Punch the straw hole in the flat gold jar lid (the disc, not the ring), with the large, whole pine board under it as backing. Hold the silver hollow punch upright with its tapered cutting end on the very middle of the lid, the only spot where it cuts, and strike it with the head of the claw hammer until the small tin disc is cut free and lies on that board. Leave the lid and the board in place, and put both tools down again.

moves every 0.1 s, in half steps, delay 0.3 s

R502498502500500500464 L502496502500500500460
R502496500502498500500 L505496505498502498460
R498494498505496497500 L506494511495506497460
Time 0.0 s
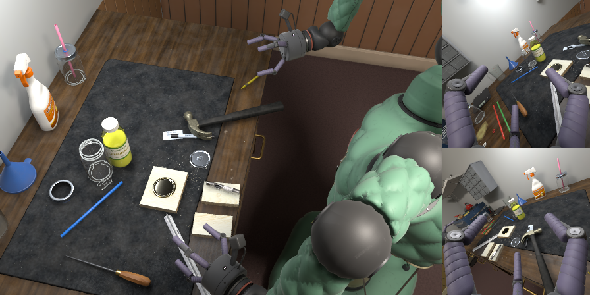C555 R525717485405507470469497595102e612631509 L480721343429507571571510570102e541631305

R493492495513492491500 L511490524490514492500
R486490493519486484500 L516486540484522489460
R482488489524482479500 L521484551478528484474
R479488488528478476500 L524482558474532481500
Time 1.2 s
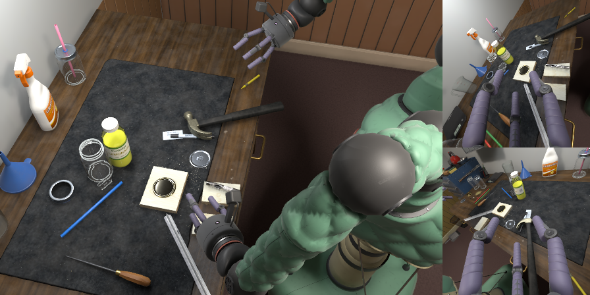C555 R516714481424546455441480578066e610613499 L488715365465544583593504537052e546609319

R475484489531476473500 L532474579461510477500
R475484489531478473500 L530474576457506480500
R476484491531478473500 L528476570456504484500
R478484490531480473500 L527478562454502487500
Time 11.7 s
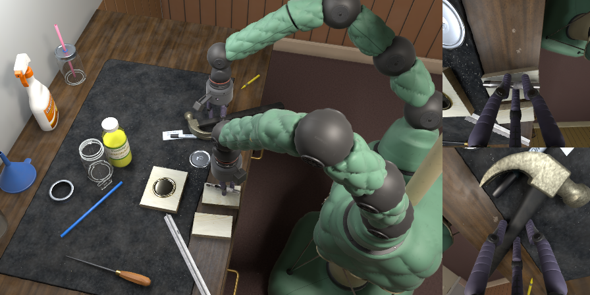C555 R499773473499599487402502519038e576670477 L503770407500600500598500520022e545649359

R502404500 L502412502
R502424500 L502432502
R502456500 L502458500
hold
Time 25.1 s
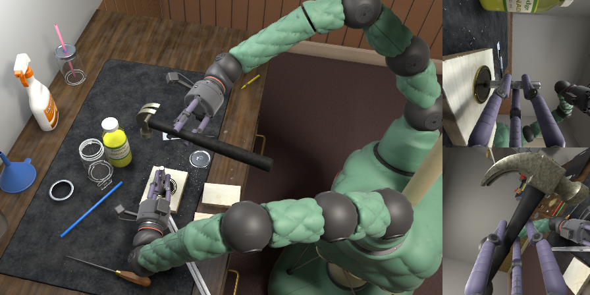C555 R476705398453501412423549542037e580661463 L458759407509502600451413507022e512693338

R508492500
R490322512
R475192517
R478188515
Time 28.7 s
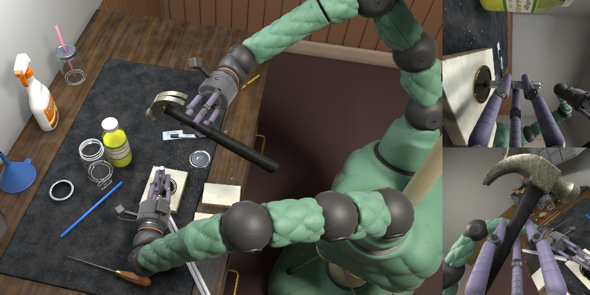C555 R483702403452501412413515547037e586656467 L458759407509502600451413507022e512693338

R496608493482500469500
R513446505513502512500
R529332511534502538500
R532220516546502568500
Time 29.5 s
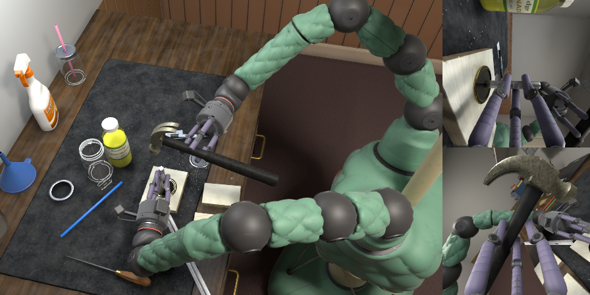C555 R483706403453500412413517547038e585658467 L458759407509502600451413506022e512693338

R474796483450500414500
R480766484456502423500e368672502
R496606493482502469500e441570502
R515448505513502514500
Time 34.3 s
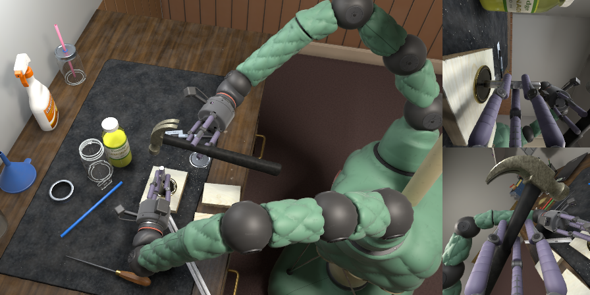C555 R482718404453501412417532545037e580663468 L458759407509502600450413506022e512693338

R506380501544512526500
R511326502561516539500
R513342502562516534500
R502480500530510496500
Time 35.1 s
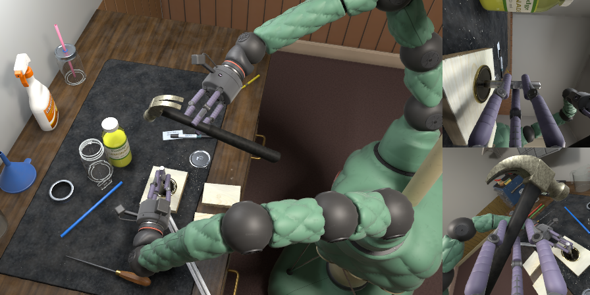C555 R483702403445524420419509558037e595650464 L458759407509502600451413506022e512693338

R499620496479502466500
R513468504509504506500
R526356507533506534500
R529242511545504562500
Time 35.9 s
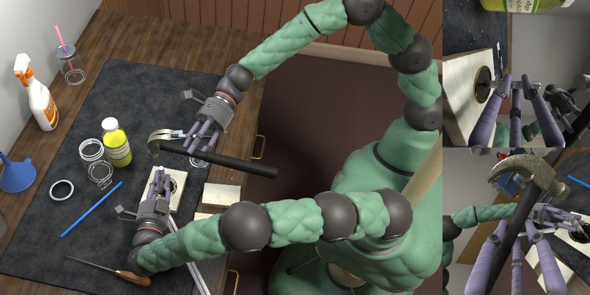C555 R482708403446523419419513558037e592652465 L458759407509502600451413506022e512693338

R481786487453500418500e340634516
R484784489453502418500
R497658495472502455500
R509492502503504504500
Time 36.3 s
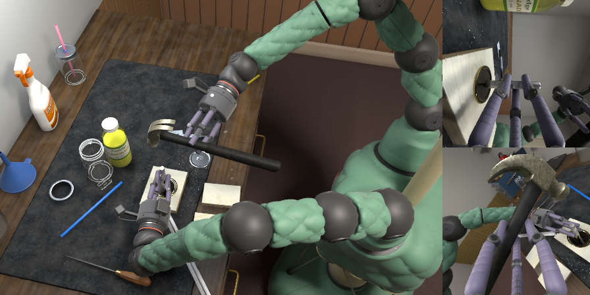C555 R481725402451526417424534555037e583660465 L458759407509502600450414506022e512693338

R526382507531504531500
R526312505533502542500
R520344506523502534500
R513422504
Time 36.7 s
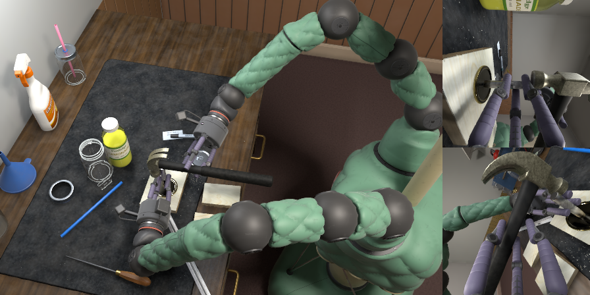C555 R480736402452523415426541553038e576666466 L458759407510502600451413506022e512693338

hold
hold
hold
hold
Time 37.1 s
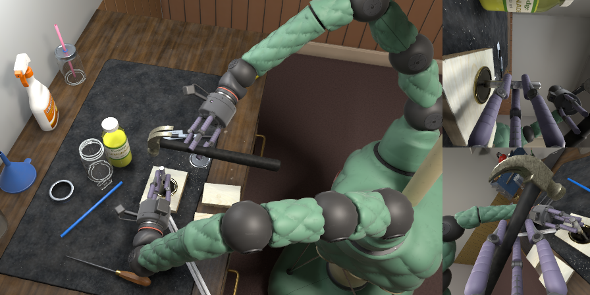C555 R482717403449525418422526557038e587655465 L458759407509502600450413506022e512693338

R502494502501500504500
R505496505505496505500
R508500509509492506500
R514506518515488513500
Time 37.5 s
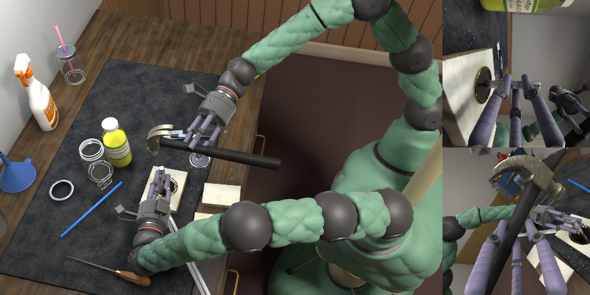C555 R482717403448525418422525557038e587655465 L458759407509502600450413506022e512693338

R519512523522482518500
R524516528527478521500
R525516532531476522500
R525518532533474522500
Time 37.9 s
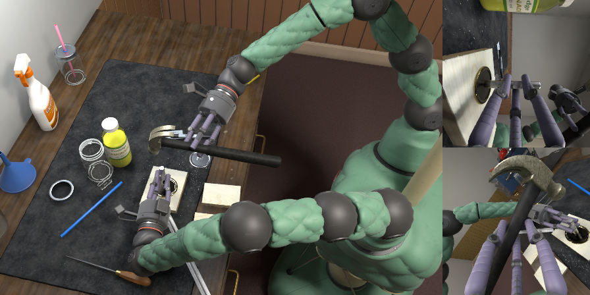C555 R483718405452529417417517554037e587655466 L458759407509502600450413506022e512693338

R525518532533474524500
R525520532533474524500
R525520534533474524500
R525518534533474524500
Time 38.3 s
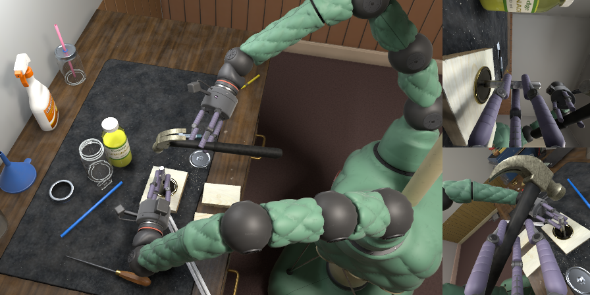C555 R487722410461540417409498542037e588655468 L458759407509502600450413506022e512693338

R525518534533474522500
R525518534533474522500
R525518534533474522500
R525520532533474524500
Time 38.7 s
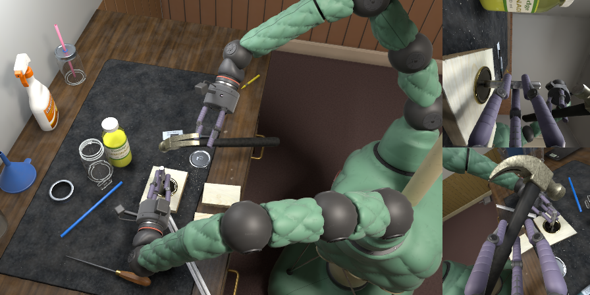C555 R491726415467551420406479525037e589655469 L458759407509502600450413506022e512693338

R524524528533474524500
R521530522533474522500
R518534517531474522500
R517538515531474522500
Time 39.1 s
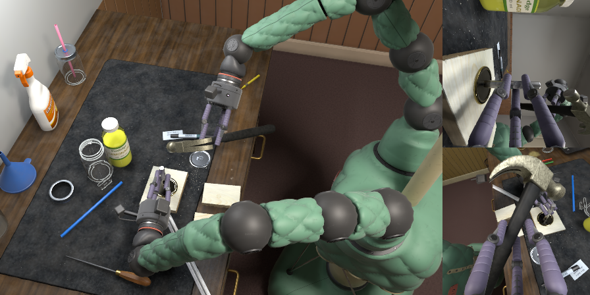C555 R495731420472562427407465505037e591654469 L458759407509502600450413506022e512693338

R515538513531474522500
R515538513533474522500
R515538513533474524500
R515540513533474524500
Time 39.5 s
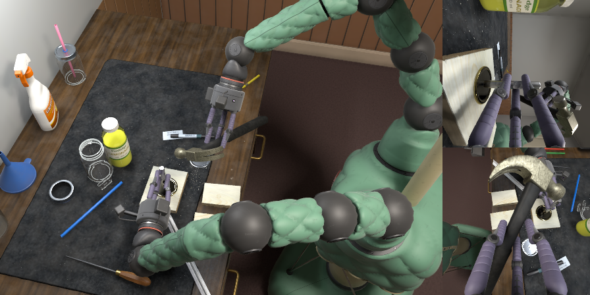C555 R497738422475572436412455484037e591653468 L458759407509502600450413506022e512693338

R515540513531474522500
R515538513531474522500
R515538513531474522500
R515538513531474522500
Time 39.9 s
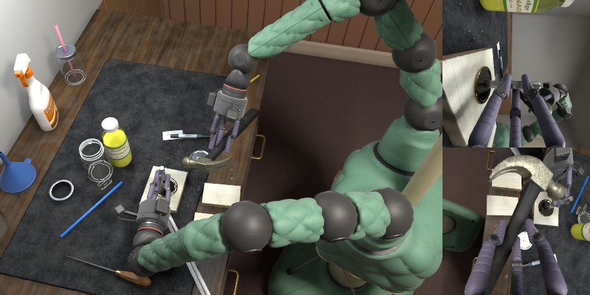C555 R499745424474581447423450461038e591653467 L458759407509502600450413506022e512693338

R515538513531474522500
R513544512528478519500
R510548510522482516500
R507556507514488509500
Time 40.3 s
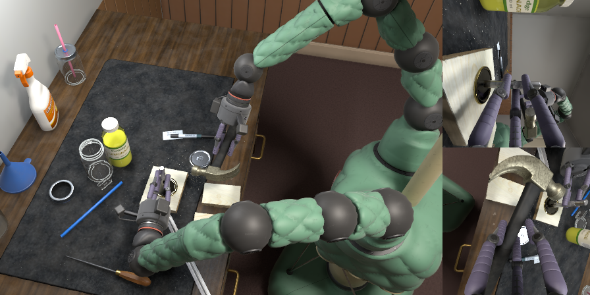C555 R501753426471587459436451441038e591652465 L458759407509502600450413506022e512693338

R507560503
R505552503
R504540501498500502500
R502520502
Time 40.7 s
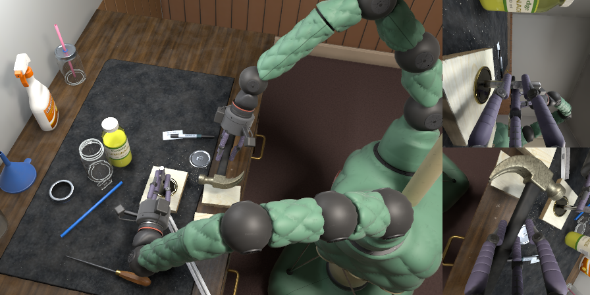C555 R502762428468589466444454431038e589654464 L458759407509502600450413506022e512693338

hold
hold
hold
hold
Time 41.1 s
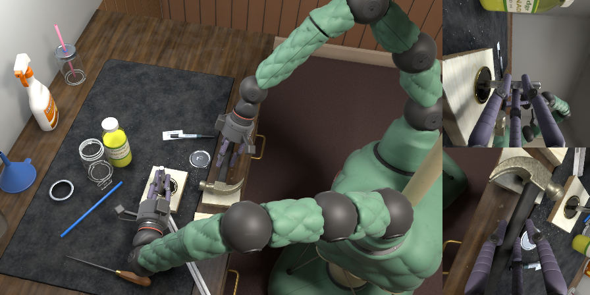C555 R502768428468589467445454431037e586657464 L458759407509502600450413506022e512693338

hold
R502494500
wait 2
R502502500
R502510500
R502516502
R502518502
R502516502
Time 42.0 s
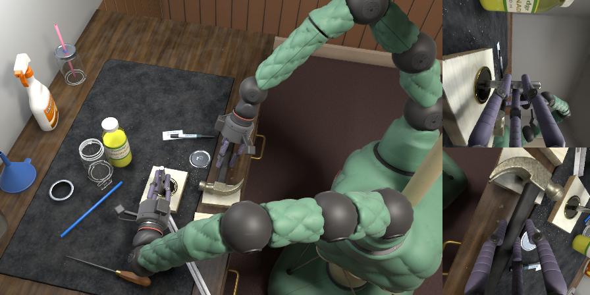C555 R502769428468589467445454431037e586657464 L458759407509502600450413506022e512693338

hold
R504512501505500503500
R504510501
hold
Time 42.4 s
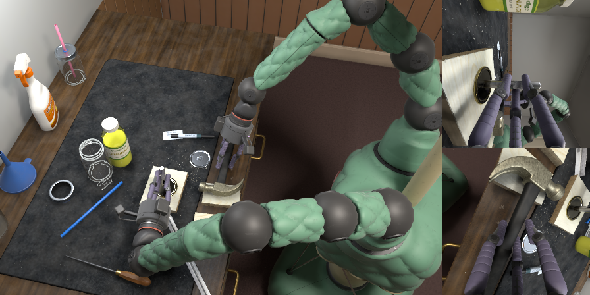C555 R502770428469588463444452432037e584659465 L458759407509502600451413506022e512693338

hold
R504512499509500504525
hold
hold
hold
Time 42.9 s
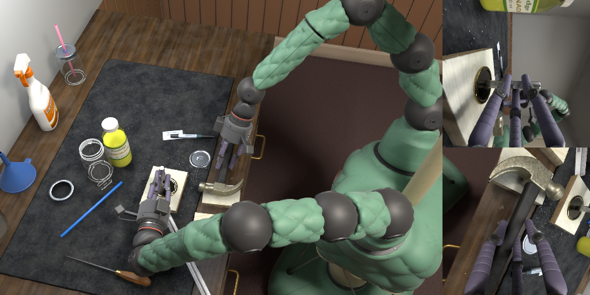C555 R502771428469588463444452433037e584659465 L458759407509502600451413506022e512694338

hold
hold
hold
hold
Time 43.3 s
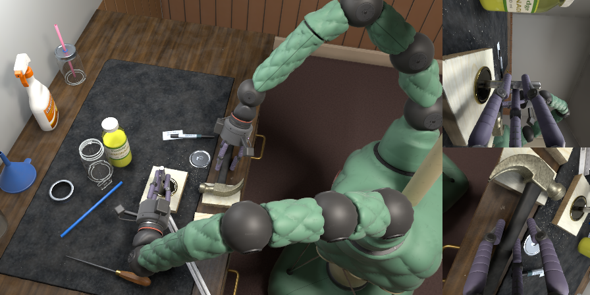C555 R502772427469588465444453431060e584659465 L458759407509502600450413506022e512694338

R502498502500500500500
hold
hold
hold
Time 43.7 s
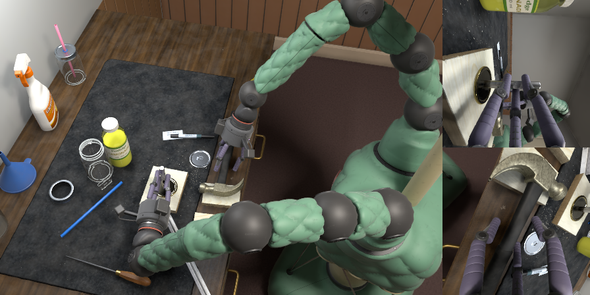C555 R502772428468588466445453431062e584659465 L458759407509502600451413506022e512693338

R502496500505500495500
R502496500510500490500
R500496500515502483500
R500498500520502478500
R500498502523502473500
R500496502525502472500
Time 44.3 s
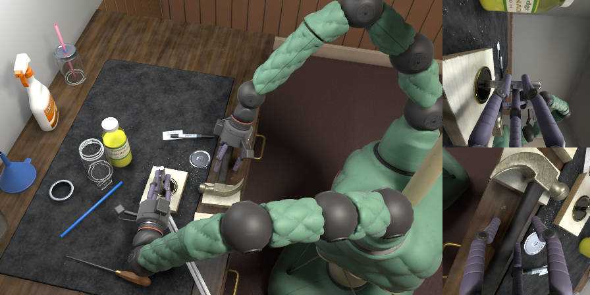C555 R502772427472591470443459429062e583659463 L458759407509502600451413506022e512693338

R500496502525504472500
R500494502525504474500
R500494502522504477500
R502496502519502482500
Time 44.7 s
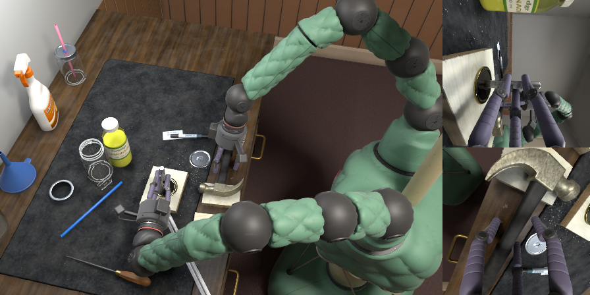C555 R502772427486597482437478426062e578661457 L458759407509502600450413506022e512693338

R502498502512500487500
hold
hold
hold
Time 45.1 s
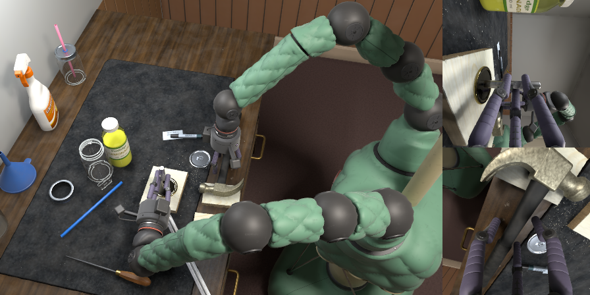C555 R502772428497600493434493425062e574664453 L458759407509502600450413506022e512693338

hold
R502504500
R502512500
R502518500
R500518502
R500512502
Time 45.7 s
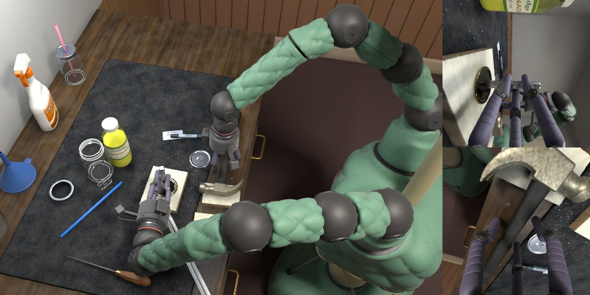C555 R502773428499600494434495425062e573664452 L458759407509502600451413506022e512693338

hold
hold
hold
hold
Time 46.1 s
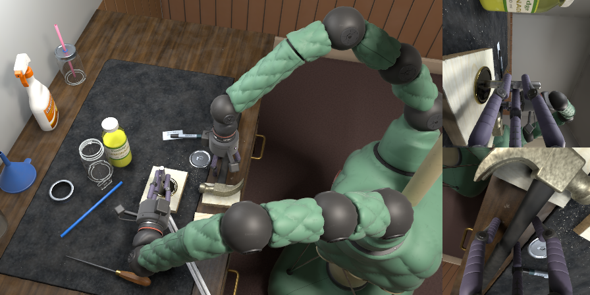C555 R501776428499600494434495425062e572666452 L458759407509502600450413506022e512693338

R502498500500500500460
R502498500500500500460
R502498500500500500460
hold
R502498500500500500460
R504500499498500500460
